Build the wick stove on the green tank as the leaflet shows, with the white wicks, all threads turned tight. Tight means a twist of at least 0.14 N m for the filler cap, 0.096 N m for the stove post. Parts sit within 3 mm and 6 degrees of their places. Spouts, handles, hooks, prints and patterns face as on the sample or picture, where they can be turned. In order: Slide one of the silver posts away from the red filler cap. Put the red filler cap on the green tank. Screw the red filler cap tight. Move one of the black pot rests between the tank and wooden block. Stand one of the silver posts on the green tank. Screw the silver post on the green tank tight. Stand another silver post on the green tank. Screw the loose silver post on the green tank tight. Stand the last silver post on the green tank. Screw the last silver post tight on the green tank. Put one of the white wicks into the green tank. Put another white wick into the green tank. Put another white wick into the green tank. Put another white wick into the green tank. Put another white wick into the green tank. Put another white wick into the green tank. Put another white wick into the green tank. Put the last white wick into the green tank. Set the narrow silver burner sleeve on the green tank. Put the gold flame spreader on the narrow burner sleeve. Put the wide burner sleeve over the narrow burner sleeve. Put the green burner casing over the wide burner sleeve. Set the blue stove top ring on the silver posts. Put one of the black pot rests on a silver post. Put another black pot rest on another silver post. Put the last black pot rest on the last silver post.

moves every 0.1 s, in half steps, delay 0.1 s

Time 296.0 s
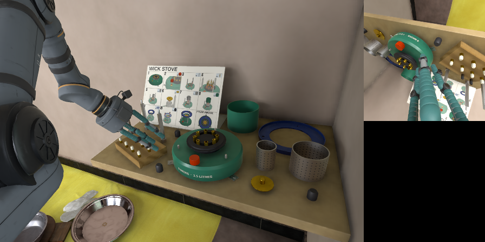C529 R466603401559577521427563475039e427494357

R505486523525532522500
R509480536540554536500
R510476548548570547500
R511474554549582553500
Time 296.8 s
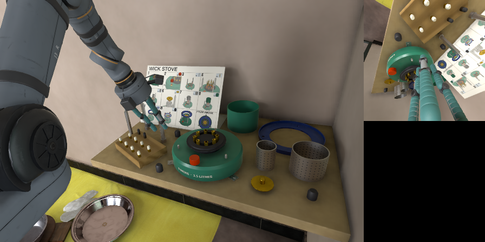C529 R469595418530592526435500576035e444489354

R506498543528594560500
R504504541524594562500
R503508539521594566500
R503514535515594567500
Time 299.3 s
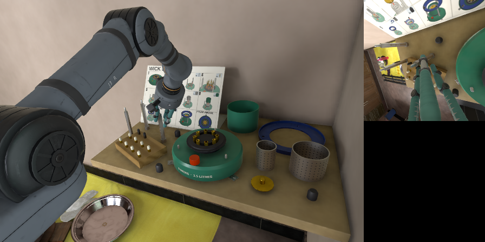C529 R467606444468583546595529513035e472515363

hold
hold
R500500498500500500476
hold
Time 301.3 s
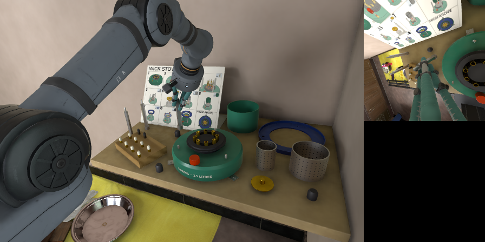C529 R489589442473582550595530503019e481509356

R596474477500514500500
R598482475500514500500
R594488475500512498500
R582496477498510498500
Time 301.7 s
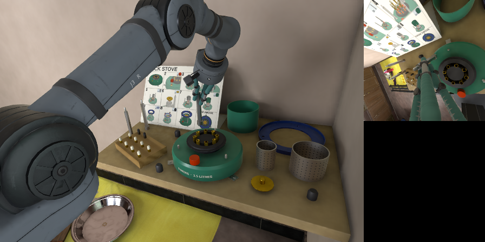C529 R512583436479583552595529493019e494511350

R565506483498508498500
R540514489500506500500
R517516496
R504510499
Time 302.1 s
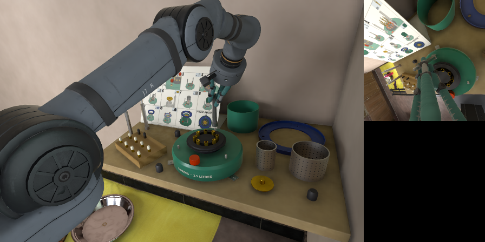C529 R522586433481583552595529488019e499516348

R500504500500500498500
hold
hold
hold
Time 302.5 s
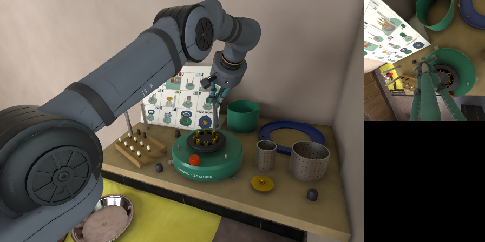C529 R522586433482583552595528488019e499516348

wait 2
R498502500
R498504502498500502500
R500504502
R500506502
R500506500
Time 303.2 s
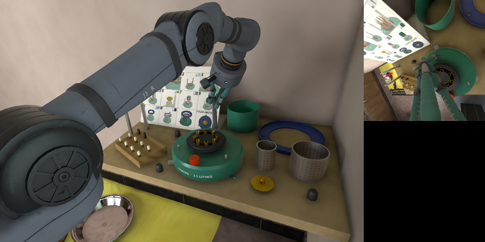C529 R522587433481584551595529488019e499518349

R500504498
R500504498
R500506500
hold
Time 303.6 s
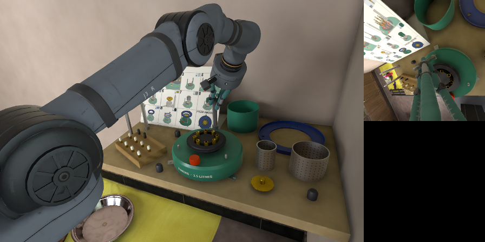C529 R522588433481583552595529488019e499518349

hold
hold
R500504500
R500510500500502500500
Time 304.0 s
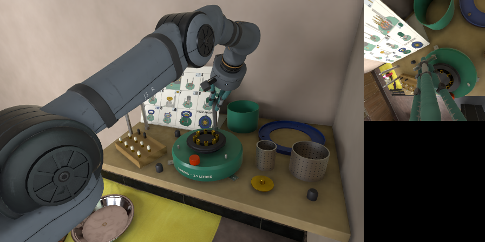C529 R522589433481584552595529488019e499518349

R500510500500510500500
R498502500498522500500
R496502499492542499500
R494502499490558499500
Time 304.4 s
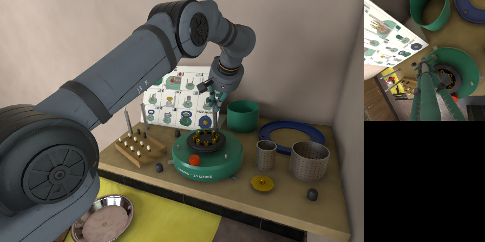C529 R521590433488584553593529477019e497514349

R492502499492570499500
R492502499496572499500
R492502501498566500500
R494502501502558500500
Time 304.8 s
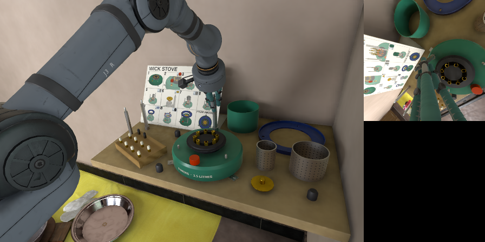C529 R520590433515586549570526434019e481502352

R494502501504554499500
R494502503505552497500
R492502503507556495500
R491504505509564491500
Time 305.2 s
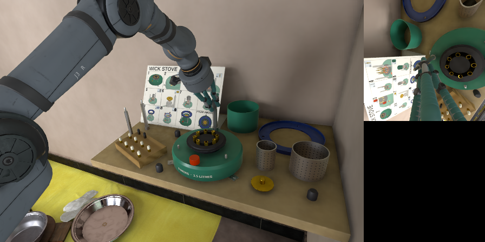C529 R519590433536584541539527412019e467503356

R491506507510578483500
R493506509511584477500
R495504507509568479500
R495504505508544485500
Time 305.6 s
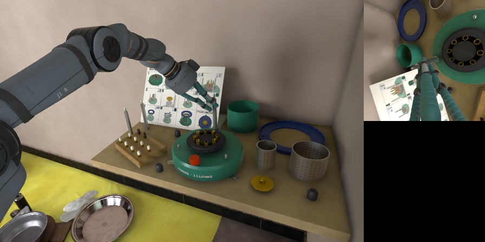C529 R518590435565574518490532406019e451520365

R497502504505524493500
R498502502503512496514
R498502500500506498500
hold
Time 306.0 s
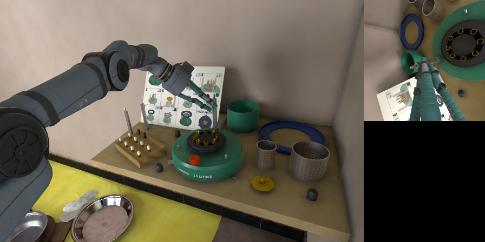C529 R518590435571569509477535409022e451534371

hold
hold
hold
hold
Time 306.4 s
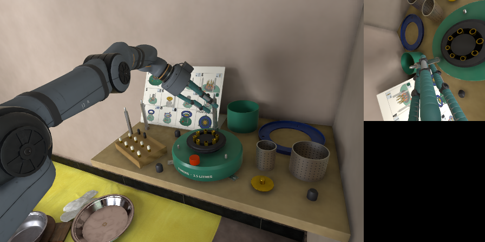C529 R518590435572569508477535409033e451535372

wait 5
R500500502500496502500
R500500500499490504500
R500498498499480506500
R499498496499466510500e491422462
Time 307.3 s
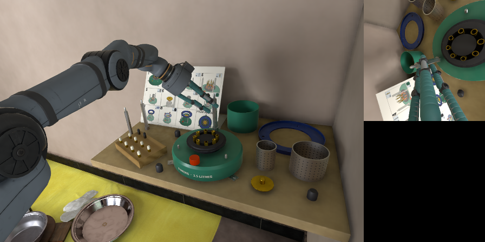C529 R518591435570571512481534408033e449529370

R503498494496442514500
R505498491494424517500
R507494491494426513500
R509494495497438508500
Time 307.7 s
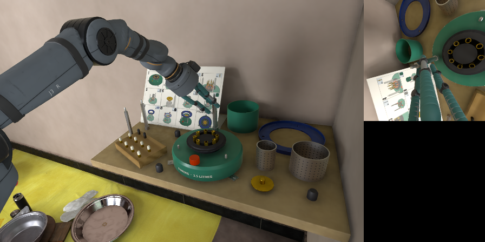C529 R518591434555577533513531406033e453513361

R506500499497444506500
R506500499497452504500
R509500495498462502500
R505500497500470502500
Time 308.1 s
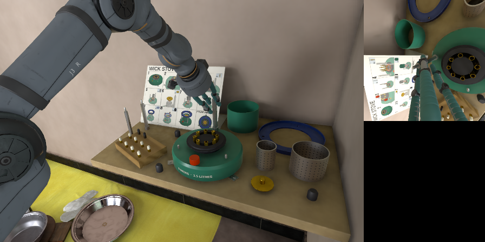C529 R519590434535580550549530418033e468499354

R500500498500472502500
R502502500500470502500
R504502499502466502500
R504502499504456503500
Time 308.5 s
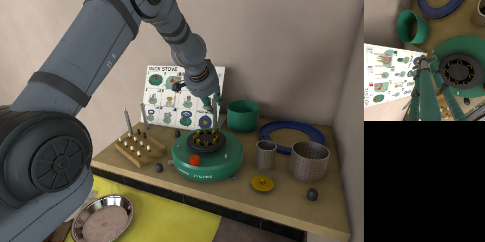C529 R520590433524580555565529430033e481497349

R502500498506446501500
R502498500508436501500e579566452
R501500504514424504500
R503500506520420505500
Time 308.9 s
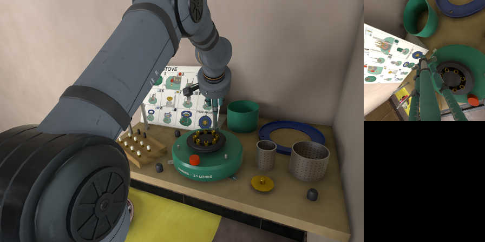C529 R521590432503578562586530458033e496506339

R506500503519434507500
R502500500515452506500
R496500499510470503500
R498500500506484503478
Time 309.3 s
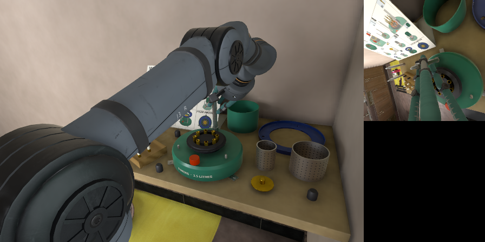C529 R522590433470571564593535505033e510526339

R500500498
hold
R500500500
hold
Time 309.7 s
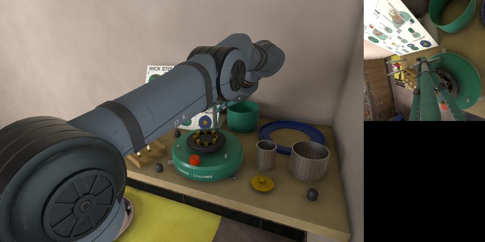C529 R522591433465569563592536512021e511532341

hold
hold
hold
hold
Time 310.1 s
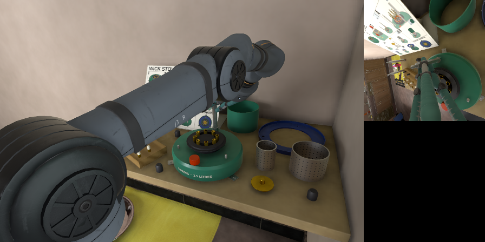C529 R522591433465569563592536512019e511532341

R500500500498504500500
R498500500496510499500
R498500500492524497500
R496500499491538495500
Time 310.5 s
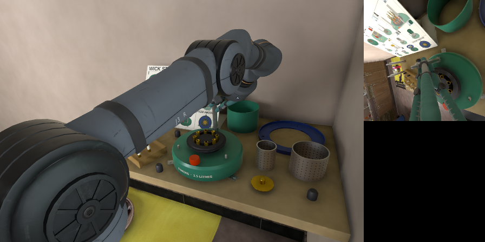C529 R522590433471571564593536503019e510526339

R494500499486556496500
R494500499482572498500
R494500499484574500500
R494500499490564501500
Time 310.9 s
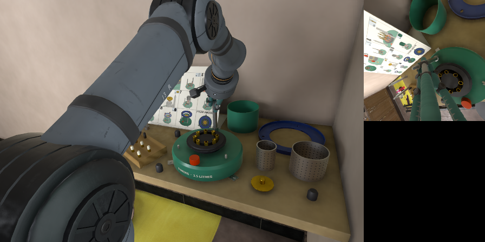C529 R521590433500577563587532461019e500510337

R496500499494554501500
R496500501496542501500
R498500502498534500500
R498500502500528500500
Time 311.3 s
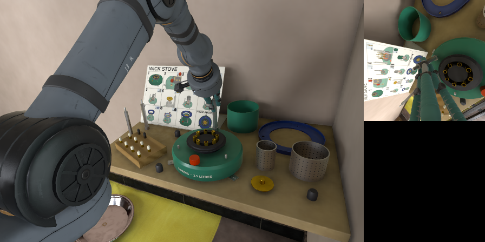C529 R520590433523580555564530430019e481497348

R498500502500526500500
R498500502500526500500
R495500503500530500500
R495502503502542498500
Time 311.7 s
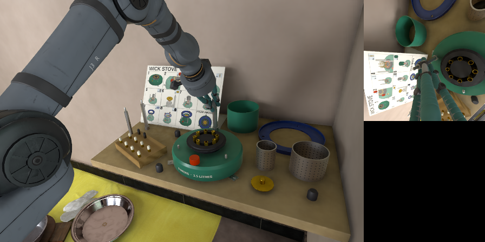C529 R519590433532580551551530420019e472497353

R495502505505552497500
R495504505505560493500
R495504507506570489500
R497504510508576485500
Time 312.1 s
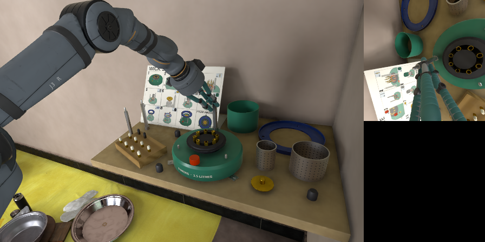C529 R519590434553577535517531406019e456509358

R497504508508564485500
R499504506508544489500
R499502504505526495500
R500502502503514496514
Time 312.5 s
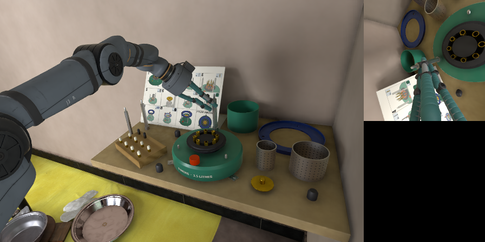C529 R518590435571570512480536409019e449529370

hold
hold
hold
hold
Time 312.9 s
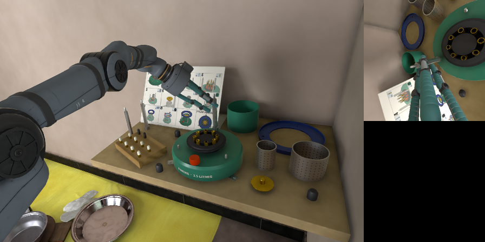C529 R518590435572569510477537410033e450534371

hold
hold
hold
R500500500500496502500
R500500500499490504500
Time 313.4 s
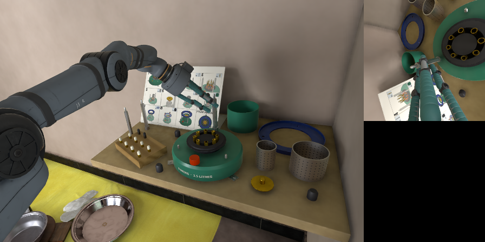C529 R518590435572569510477537410033e450534371

R500498498497478506500e493438477
R501498496497462510500
R503498492494440515500
R503498490492422517500
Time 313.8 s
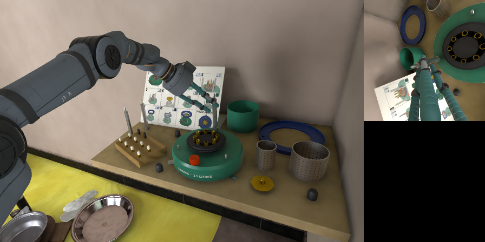C529 R518590435566572520491534406033e449522367

R505496493494422513500
R509496495497434508500
R506498499497444506500
R504500499497456504500
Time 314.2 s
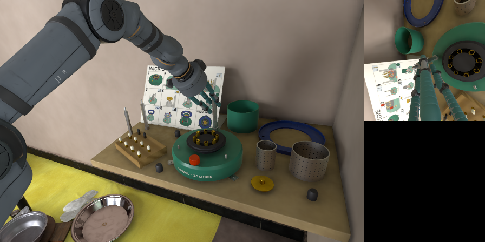C529 R519590434542579546537531413033e461503356

R507500495498466502500
R503502496500472502500
R500502500500474502500
R500502500500470502500
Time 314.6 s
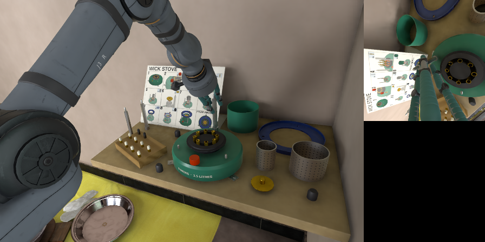C529 R520590433528580554559530425033e476497351

R502500500502464500500
R503502496504454501500e573538452
R500500498506446503500
R499500504510436503500
